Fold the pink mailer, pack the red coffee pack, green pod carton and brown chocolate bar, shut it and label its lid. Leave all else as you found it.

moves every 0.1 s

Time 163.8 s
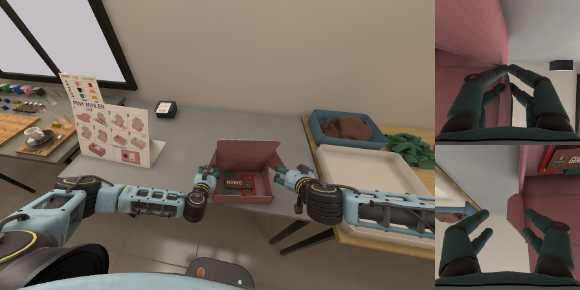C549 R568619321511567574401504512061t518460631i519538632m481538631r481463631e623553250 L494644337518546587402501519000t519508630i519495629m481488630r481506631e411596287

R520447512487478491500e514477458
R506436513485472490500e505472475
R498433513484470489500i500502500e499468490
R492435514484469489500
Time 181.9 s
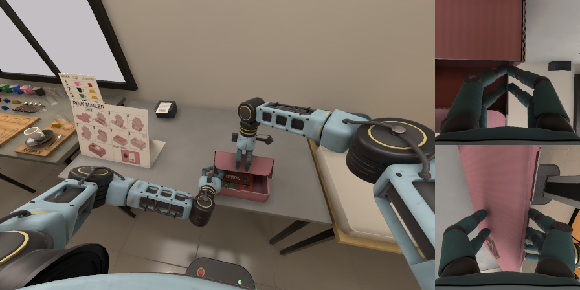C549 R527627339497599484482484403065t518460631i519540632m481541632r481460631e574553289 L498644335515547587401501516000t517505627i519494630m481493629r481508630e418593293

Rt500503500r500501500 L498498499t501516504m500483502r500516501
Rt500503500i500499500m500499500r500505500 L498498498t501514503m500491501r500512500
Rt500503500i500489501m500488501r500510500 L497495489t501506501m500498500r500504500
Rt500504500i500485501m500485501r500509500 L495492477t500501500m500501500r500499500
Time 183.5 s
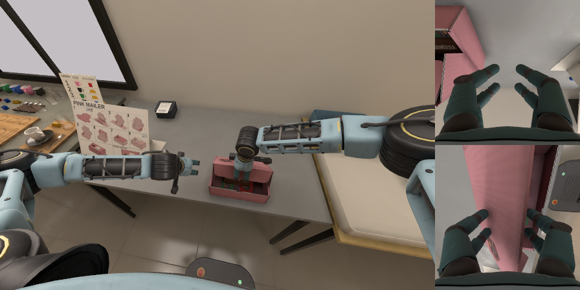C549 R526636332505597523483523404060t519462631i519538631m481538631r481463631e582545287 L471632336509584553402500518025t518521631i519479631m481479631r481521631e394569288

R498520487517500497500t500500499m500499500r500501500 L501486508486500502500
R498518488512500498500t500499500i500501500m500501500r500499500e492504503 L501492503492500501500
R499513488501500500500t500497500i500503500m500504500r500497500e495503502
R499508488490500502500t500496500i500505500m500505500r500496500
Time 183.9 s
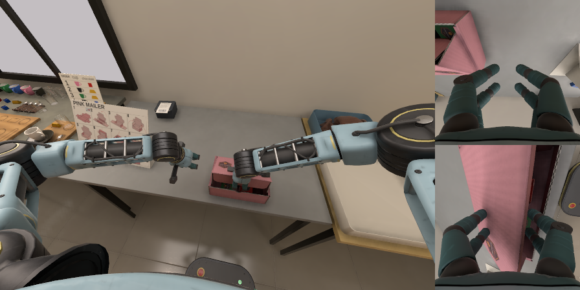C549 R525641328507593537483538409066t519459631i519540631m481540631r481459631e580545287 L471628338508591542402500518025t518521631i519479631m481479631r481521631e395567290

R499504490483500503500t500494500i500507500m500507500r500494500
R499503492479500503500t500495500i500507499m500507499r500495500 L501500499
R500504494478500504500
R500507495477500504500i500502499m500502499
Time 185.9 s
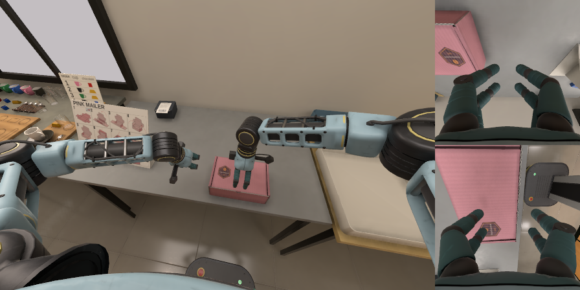C549 R524630323499600495482495402076t519454631i519546631m481546631r481454631e583546286 L471629337508591542402500518025t518521631i519479631m481479631r481521631e395567290

hold
R501500499
hold
R502500499
hold
hold
R501500499
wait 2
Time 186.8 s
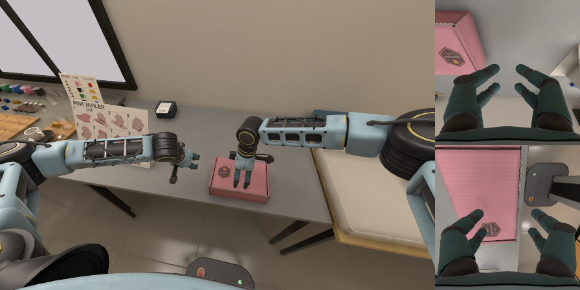C549 R525631324499600495482495402076t519454631i519546631m481546631r481454631e583546286 L471629337508591542402500518025t518521631i519479631m481479631r481521631e395567290

R494499502510496504500t500511500i500488500m500488500r500512500e503493498 L499490497498511503500t500495500i500505500m500504500r500496500
R487499505520491509500t500512500 L497480496496522506500
R481498507528488512500t500511500i500489500m500488500r500512500 L496472495495530508500t500495500m500504500r500495500
R479497506530487514500t500512500i500488500m500488500r500512500 L495469494495532508500t500496500i500504500m500504500r500496500
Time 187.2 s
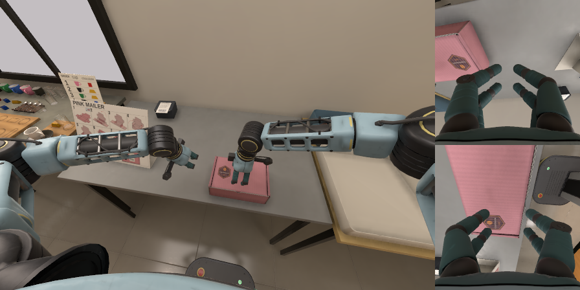C549 R521630326492599512489511401055t519465631i519536631m481536631r481464631e586543284 L470624336511592537407496536017t518516631i519484631m481482631r481517631e394564289

R478497506530486514500t500512500i500488500m500488500r500512500 L496469494494533508500t500496499i500505499m500505499r500495499
R479498507530486515500t500512500i500488500m500488500r500512500 L496470494494533508500t500488495i500518493m500517493r500483493
R478498507531486515500t500504499i500493499m500493499r500507499 L496470495494533509500t500496498i500506498m500505498r500495498
R478499507531486515500t500514495i500478493m500478493r500522493 L496470495494534509500t500503501i500497501m500498501r500502501
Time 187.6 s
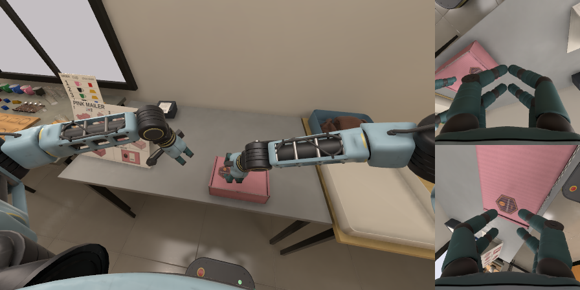C549 R514630330473587542500544410031t519477631i519524631m481524631r481476631e591544283 L468614335514596526428492569000t518508628i519494628m481493628r481507628e392559288

R477498507531486515500t500505499i500493498m500493498r500507498 L496469494494534509500
R478498508531486515500t500514496i500481493m500481493r500519493 L496469494494534509500t500504502m500495503r500505503
R479499509531487515500t500495502i500507503m500508503r500492503 L497469494494533508500
R479499509532487515500t500494502 L497470494494533508500
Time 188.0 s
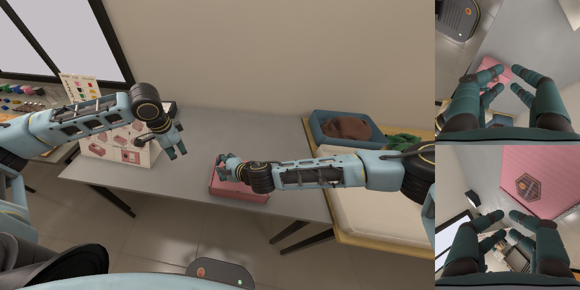C549 R505629333452562562504572431006t519488628i519509627m481509627r481491627e597560279 L467603333511598514460492591011t518514631i519487631m481486631r481513631e393556290

R479500510532487515500 L497470494494533509500e509487511
R481500509531487514500 L496470494494534509500
R489502505522491510500 L496470494494534509500
Rm500501500 L496472494494532508500
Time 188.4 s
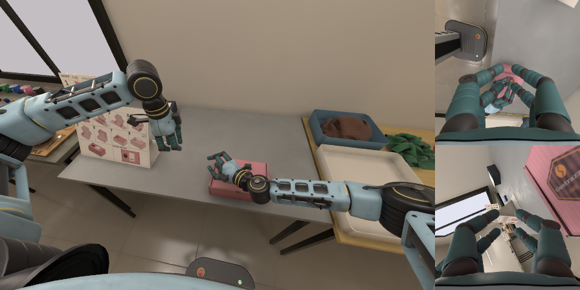C549 R497628337435531569499591458025t519479631i519520631m481521631r481480631e599581271 L465593331505600504499496600011t518514631i519487631m481486631r481514631e396552293

Ri500501500 L498480495496523506500
R500500500502500501500 L499489497
L500496498
hold
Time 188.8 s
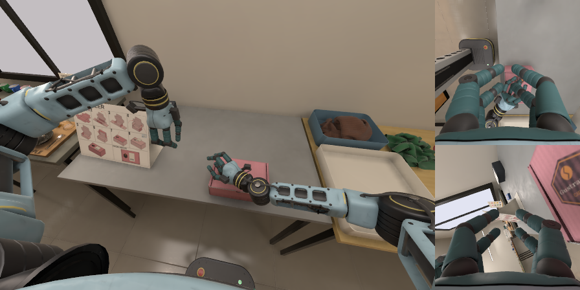C549 R497628337433527570498593462025t519479631i519521631m481521631r481479631e599585269 L464588330500600500519500598011t518514631i519487631m481486631r481514631e398550295

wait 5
R500499498
hold
hold
hold
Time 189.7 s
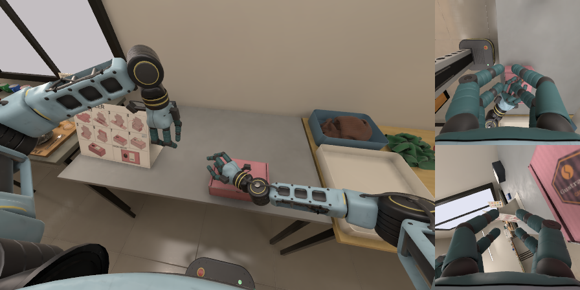C549 R497628337434527570498593462025t519479631i519521631m481521631r481479631e599585269 L464588330500600500519500598011t518514631i519487631m481486631r481514631e398550295

hold
B503503500
B508509500
B513516500
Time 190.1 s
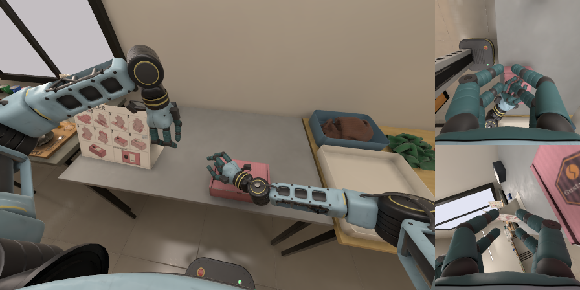C549 R497628338433526570498593463025t519479631i519521631m481521631r481479631e598585270 L464588331500600500519500598011t518514631i519487631m481486631r481514631e398550296

B518522501
B524528501
B529533501
B532538501
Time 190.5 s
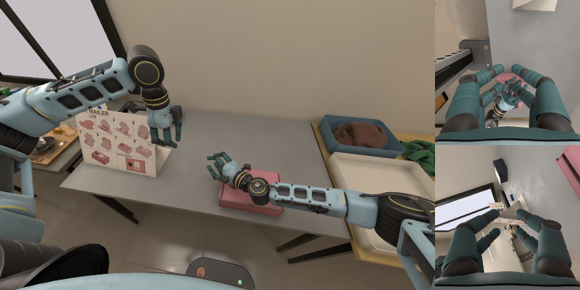C549 R497628337434527570498593462025t519479631i519521631m481521631r481479631e600585267 L464588331500600500519500598011t518514631i519487631m481486631r481514631e400550294

B535543501
B539547501
B542549501
B543551501
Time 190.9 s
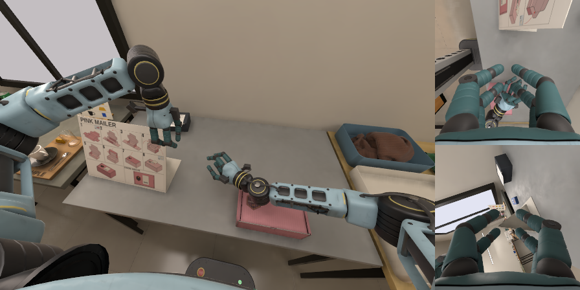C549 R497628337434527570498593462025t519479631i519521631m481521631r481479631e601585267 L464588330500600500519500598011t518514631i519487631m481486631r481514631e401550293

B544553501
B545554501
B546553501
B545552501
